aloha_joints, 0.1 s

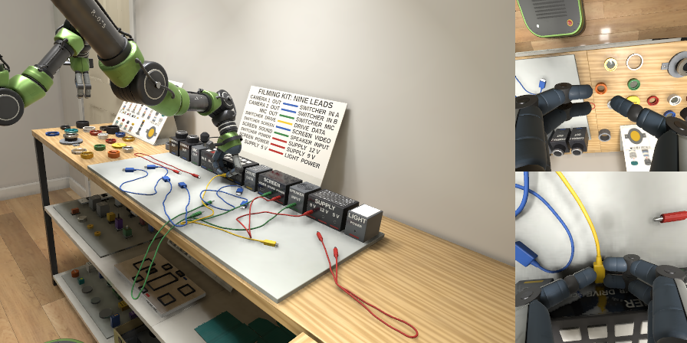R joints -18 37 45 -35 -94 -74, 637 -99 32, -4 6 -100, -4 100 6, 7, tips 0 -14 128, 12 11 130, -12 9 130. L joints 16 -3 137 -38 -109 -137, 369 370 230, 0 0 -100, 18 98 0, 20, tips 0 19 130, 12 -18 131, -12 -18 131. Torso joints 727. Base. Camera -92 -966 447, 67 66 -33, 72 -69 7
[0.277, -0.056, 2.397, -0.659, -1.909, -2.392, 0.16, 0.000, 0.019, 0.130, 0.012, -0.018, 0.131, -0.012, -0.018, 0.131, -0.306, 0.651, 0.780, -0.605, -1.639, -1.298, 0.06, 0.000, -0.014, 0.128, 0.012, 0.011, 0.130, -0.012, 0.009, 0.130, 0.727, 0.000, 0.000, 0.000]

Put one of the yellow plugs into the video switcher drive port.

[0.277, -0.056, 2.398, -0.659, -1.910, -2.392, 0.16, 0.000, 0.020, 0.129, 0.012, -0.018, 0.130, -0.012, -0.018, 0.130, -0.308, 0.630, 0.819, -0.601, -1.663, -1.304, 0.00, 0.000, -0.004, 0.123, 0.012, 0.000, 0.124, -0.012, 0.001, 0.126, 0.727, 0.001, 0.000, 0.000]
